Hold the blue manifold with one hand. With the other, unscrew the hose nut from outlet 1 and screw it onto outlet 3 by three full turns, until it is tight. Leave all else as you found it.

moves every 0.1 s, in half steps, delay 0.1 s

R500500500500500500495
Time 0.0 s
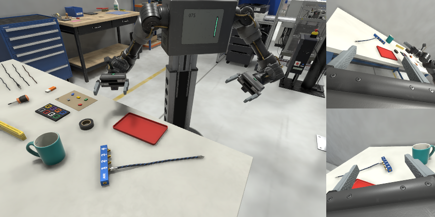C535 R447599416505507400400503495110e441617544 L582600428417507444446461575110e672612517

R500506494504498500500
R499516481514496503484
R496534463526494505500
R496550446537490507487
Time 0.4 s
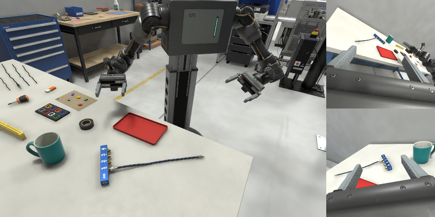C535 R447602412508515401400501493094e434615540 L582599428417507444446461575110e672612517

R495560433546488507500
R493564429551486510487
R491568430554486511500
R491566430554486511491
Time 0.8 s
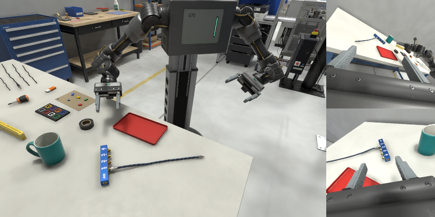C535 R446615399515547413401499483068e409598515 L582600428417507444446461575110e672612517

R492560436549488510500
R491552445544490508496
R493540460537492507500
R493528471526494505500
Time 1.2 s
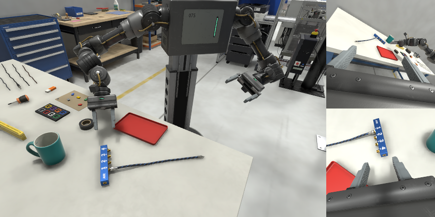C535 R444626387516572432403500476055e401580488 L582600428417507444446461575110e672612517

R497516486516496502500
hold
R500500500503498501500
hold
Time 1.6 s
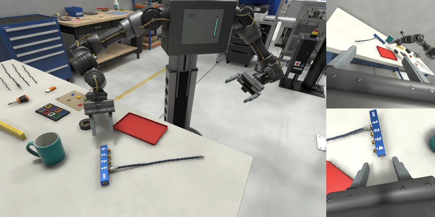C535 R443628385516577438403500475055e402578482 L582600428417507444446461575110e672612517

hold
hold
R501502497500500500492
R502516488
R504532477499500498487
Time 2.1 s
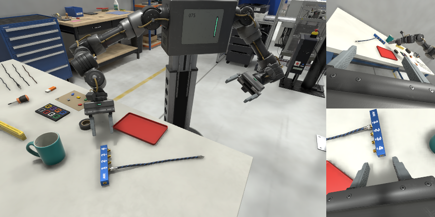C535 R444629384516577438403500474049e402579481 L582599428417507444446461575110e672612517

R506544467
R507546465
R506538472
R505526481
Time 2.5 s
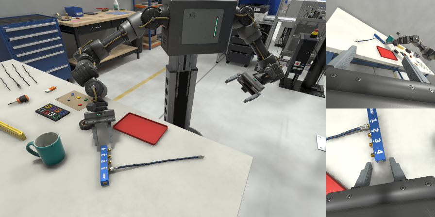C535 R445638378517577438403501474042e407586478 L582600428417507444446461575110e672612517

R503512490
R500504496498500501497
R500500500
hold
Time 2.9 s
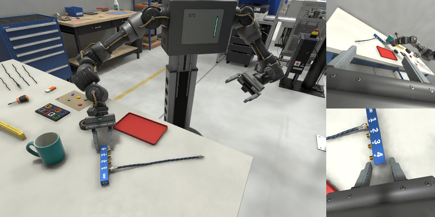C535 R445639377517576437403500474039e409588477 L582600428417507444446461575110e672612517

R500498500500502500461
R500500500
hold
hold
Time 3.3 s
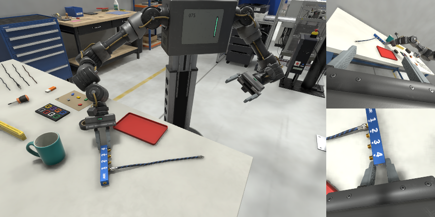C535 R445639377516576437403500475024e409588477 L582600428417507444446461575110e672612517

hold
R503484501 L495494498
R504462500500498500500 L491488493497498499495
R514432499495496498500 L482480488497494497500
R527412498491492493500e487474494 L476472484496492495490
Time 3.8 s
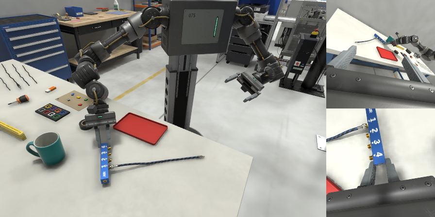C535 R446633377517576438404500474024e407585476 L580598426418507443444463574105e671612515

R545402499484486487500 L467464481496492495500
R558398499480480482500 L461458477493490494493
R566400499475478480500 L451448470491488493500
R568400499474476478500 L447440463490486491492
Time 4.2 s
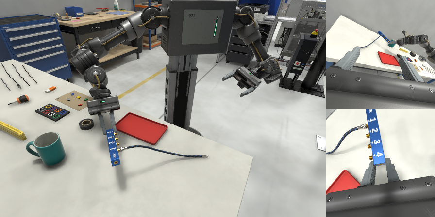C535 R457614377532566432408506462024e405581476 L572589421423508437438468572093e664614505

R572406501473474476500 L441436461492484490500
R574406501471474477500 L441434461492484490493
R581412502471474475500e519534499 L441434461490484491500
R583416503470472473500 L443434460490484491492
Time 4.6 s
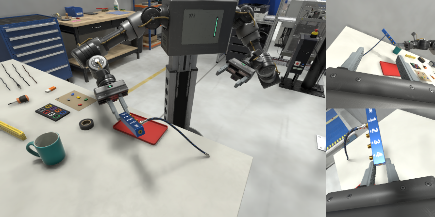C535 R471596377553547430418511445024e406583477 L561577413431508428429477566078e652612488

R588420504469470471500 L441434461490484491500
R588424504467470472500 L441432461490484491492
R588428506467470472500 L439434462490484491500
R585430509469470471500 L442434463490484491493
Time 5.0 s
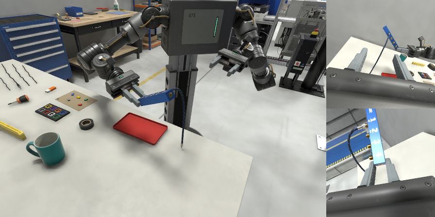C535 R489581378574521436434511426024e413592473 L549563405439507421421486559062e635608474

R577438510473472474500 L443434465490484491500
R568444509474476478500 L445434464490484491495
R554456506480482482500 L451442468493486492500
R545462504483486485500 L457450472493488494497
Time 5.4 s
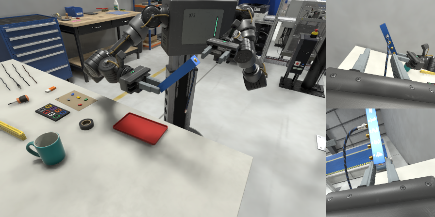C535 R503570380586499449449506414024e421598467 L537551398448506415414495552050e618601464

R532472504489488489500 L466458479493490494500e471456466
R523480504493492492500 L474466483494492496500e483456468
R512488504496496495500 L482476488495494498500e490466476
R505496502 L487482490
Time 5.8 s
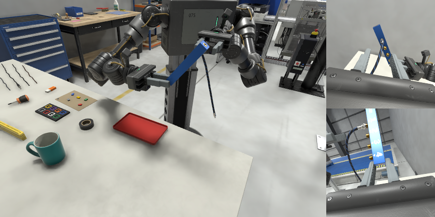C535 R508566380588492454454504411024e425600464 L531544394453504412412499547047e613593458

L494490496497498499500
R500498500499500498500 L497494499498498501497
R501498502 L501500502
L503500501500500500500
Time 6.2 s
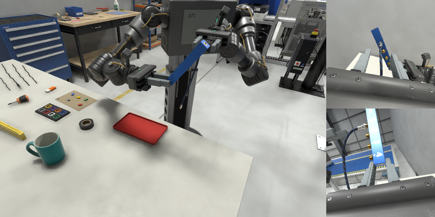C535 R508566380588491454454504411024e425600464 L530543393454503411411500546044e613591457

hold
hold
hold
hold
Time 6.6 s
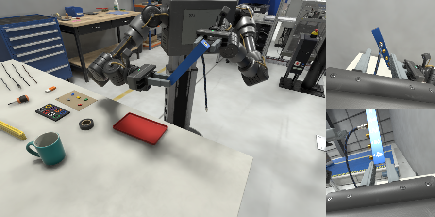C535 R508566380588491454454504411024e425600464 L530543393454503411411500546044e613591457

hold
hold
hold
hold
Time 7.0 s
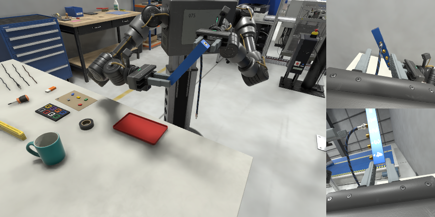C535 R508566380588491454454504411024e425600464 L530543393454503411411500546044e613591457

hold
hold
hold
hold
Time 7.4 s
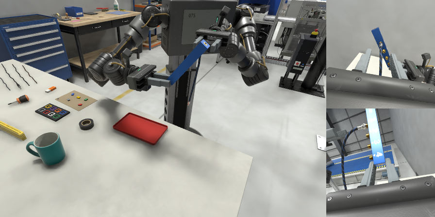C535 R508566380588491454454504411024e425600464 L530543393454503411411500546044e613591457

hold
hold
hold
hold
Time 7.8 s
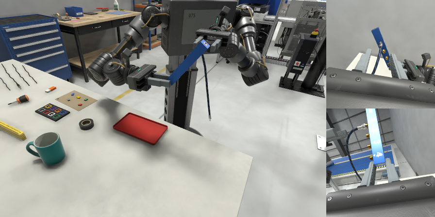C535 R508566380588491454454504411024e425600464 L530543393454503411411500546044e613591457

hold
hold
hold
hold
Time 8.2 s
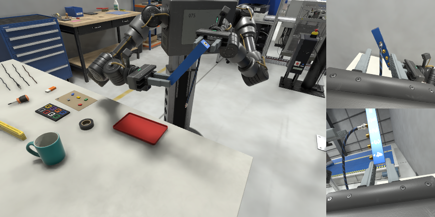C535 R508566380588491454454504411024e425600464 L530543393454503411411500546044e613591457

hold
hold
hold
hold
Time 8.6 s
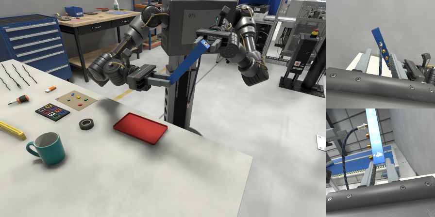C535 R508566380588491454454504411024e425600464 L530543393454503411411500546044e613591457

hold
hold
hold
hold
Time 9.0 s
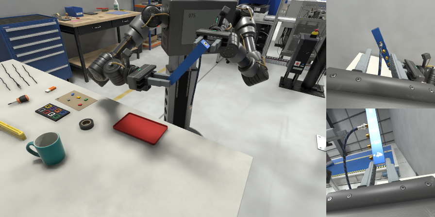C535 R508566380588491454454504411024e425600464 L530543393454503411411500546044e613591457

hold
hold
L495498493
L489498483502500499494
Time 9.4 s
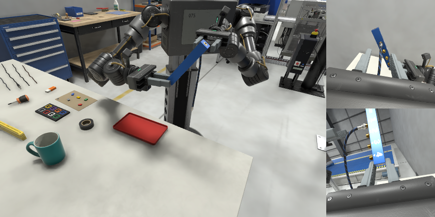C535 R508566380588491454454504411024e425600464 L530543392454503411411500546044e613591457

L484500470
L479500463502500499487
L477500460
L479500459500500500495
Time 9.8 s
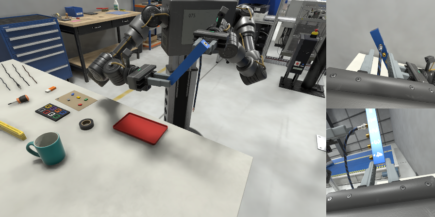C535 R508566380588491454454504411024e425600464 L526543385454505411411500546031e609589455

L481502464
L486500471499500496500
L491500482492502486500
L494500490484502472500
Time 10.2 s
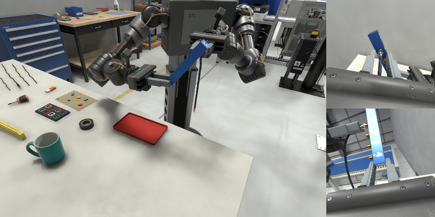C535 R508566380588491454454504411024e425600464 L523543379454505411411504546026e607585454

L498500494474502450500e545442471
L497498497464504431497e562408462
L499498498457506418500e568380460
L500500500454506413500e561356465
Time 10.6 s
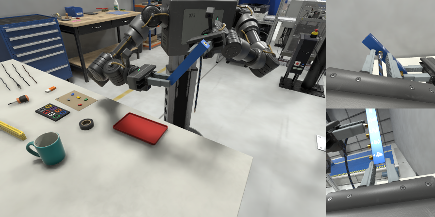C535 R508566380588491454454504411024e425600464 L522543378454504411424551541023e617568447

L500502500455506410500e543336474
L500500500455504410500e522330485
L501500502455504410500e502332499
L499500503455506410500e478320515
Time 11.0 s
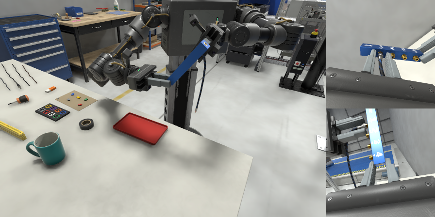C535 R508566380588491454454504411024e425600464 L522543378454504411472594519023e623536444

L501498502454506411497e455322529
L503500501454504411497e435340541
L502500499455504408500e425372545
L501500497456504412500
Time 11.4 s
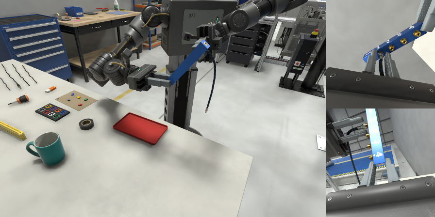C535 R508566380588491454454504411024e425600464 L522543378454504412533593487020e612504451

L501500497461504423500
L502500499469502439500
L500500500484500465500
L499500503495500487500
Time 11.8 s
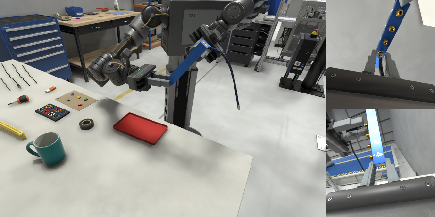C535 R508566380588491454454504411024e425600464 L522543377454505411568566468020e602494456

L501500502499500498500
hold
hold
R501498502497500499500
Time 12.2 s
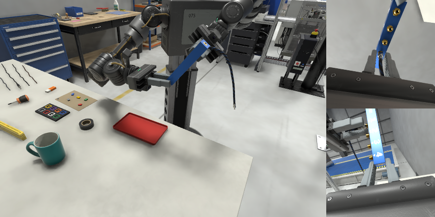C535 R508566380588491454454504411024e425600464 L522543377454505411569565468020e601493456

hold
hold
hold
hold
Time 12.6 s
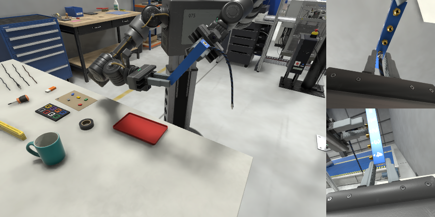C535 R508566380588490454454504411024e425600465 L522543377454505411568566468020e601494456

hold
hold
hold
hold
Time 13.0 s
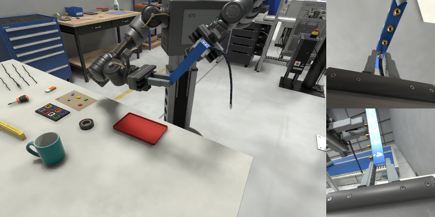C535 R508566380588490454454504411024e425600465 L522543377454505411568566468020e601494456

L500498500500500500480
hold
hold
hold
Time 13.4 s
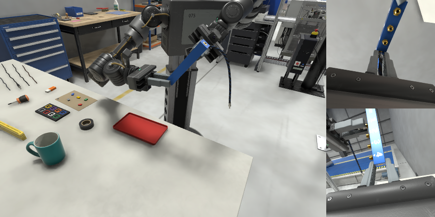C535 R508566380588490454454504411024e425600465 L522543377454505411568566468012e601494456

L501500502502500506500
L501500502513498527500
L499498503527496552500
L500498500539496577500
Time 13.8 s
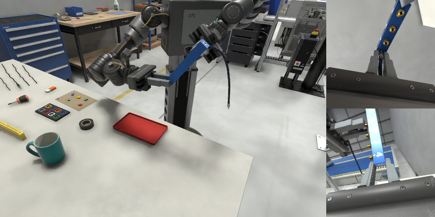C535 R507566380588491454454504411024e425600465 L522543378454505411556579475012e605497454

L500500500548496593500
L500500500553496601500
L501498502553494601500
L499498503552494602500
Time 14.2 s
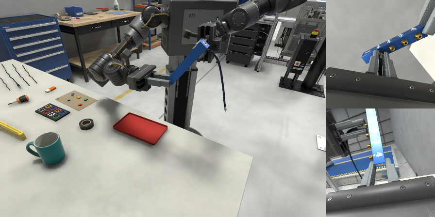C535 R508566380588490454454504411024e425600465 L522543377454505411493599509012e617514447

L499500503551494600500
L498500501552494602500
L500500500552494602500
L500498500552494602500
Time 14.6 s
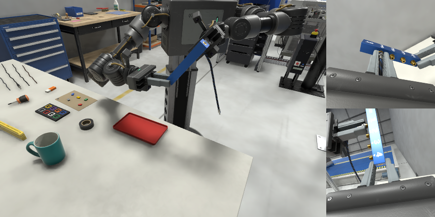C535 R507566380588490454454504411024e425600465 L522543377455505411432562538012e623537444

L499498503551494600500e494618502
L499498503551494600500
L499498503552494602500
L498498501552494604500
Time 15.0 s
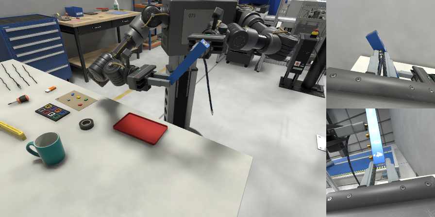C535 R508566380588490454454504411024e425600465 L522543378454505411411488545012e620560445

L500498500552494602500
L500498500552494602500
L501498502552494602500e432598540
L499498503553494600500
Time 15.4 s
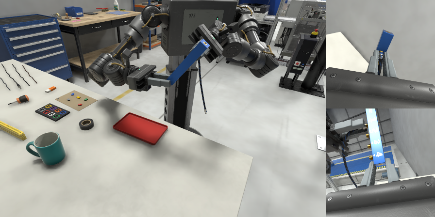C535 R508566380588490454454504411024e425600465 L522543377454505411445420524012e610580451

L499498503553494601500e431564538
L500498500553494601500e460532523
L500498500553494600500e486510508
L502498499553492600500e496500501
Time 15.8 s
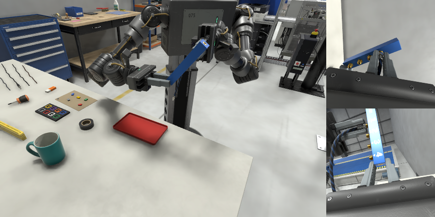C535 R508566380588490454454504411024e425600465 L522543377454505412511401489012e600589457

L501500502552494598500e500500500
L501498502545494585500e502498499
L499500503536496568500e502500499
L500498500519498538500
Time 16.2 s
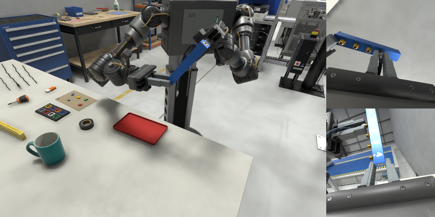C535 R508566380588490454454504411024e425600465 L522543378454505411563432463012e600589457

L500500500
L500498500501500502500
hold
hold
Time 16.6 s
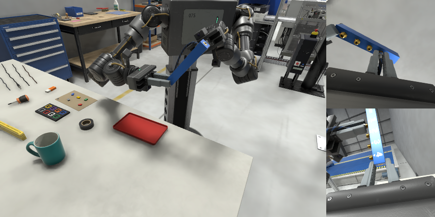C535 R508566380588490454454504411024e425600465 L522543377454505411567437461012e600589457

L501500502
hold
hold
hold
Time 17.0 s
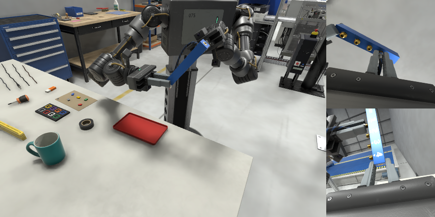C535 R508566380588490454454504411024e425600465 L522543378454505411567437461012e600589457

hold
hold
hold
hold
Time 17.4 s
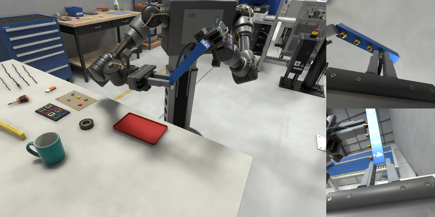C535 R508566380588490454454504411024e425600465 L522543378454505411567437461012e600589457

hold
hold
L500498500500500500510
L500498500500500500509
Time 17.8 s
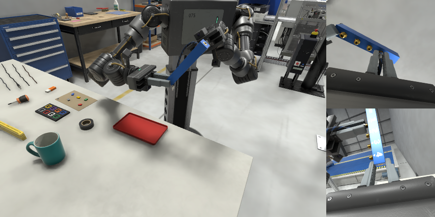C535 R508566380588490454454504411024e425600465 L522543378454505411567437461012e600589457

hold
hold
L501500502
L501500502484500470500
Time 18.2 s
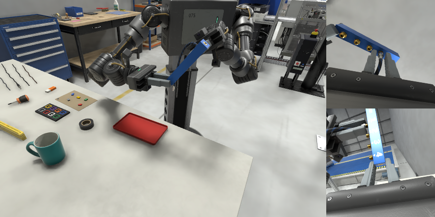C535 R508566380588490454454504411024e425600465 L522543377454505411567437461021e600589457

L501500502462504427500
L503498501446506397500
L503498501442506387500
R502498499500500500500 L501498502441506386500
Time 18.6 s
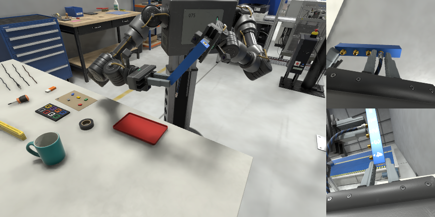C535 R508566380588490454454503411024e425600465 L522543378454505411515402487021e613575449

L499498503441506386500
L499500503441506386500
L501500502442506387500e532370483
L503500501441508386500
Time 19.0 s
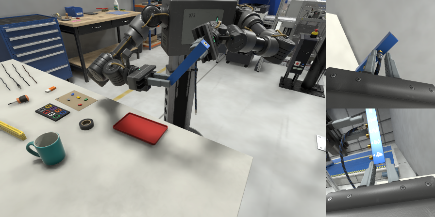C535 R508566380589491455455503411024e425600464 L522543378455504411442423526021e622551444

L503500501441506386500
L501500502444506387500
L499498503442506387500
L498498501442506387500
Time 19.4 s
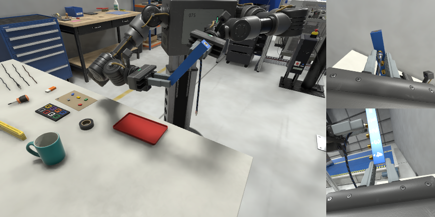C535 R508566380588491454454503411024e425600464 L522543378454504411411501546021e621525445

L501500502441506386500
L501500502441506386500
L501500502442506387500
L500498500442504387500e442428534
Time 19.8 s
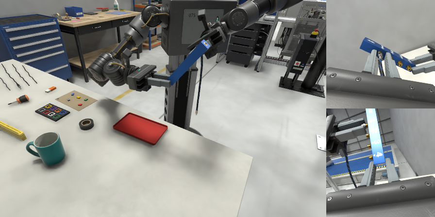C535 R508566380588491454454503411024e425600464 L522543378454504411446578531021e610503451

L502498499442504387500e473468517
L502500499441504386500e497494503
L503500501441506386500e477478513
L503500501442506387500e455458527
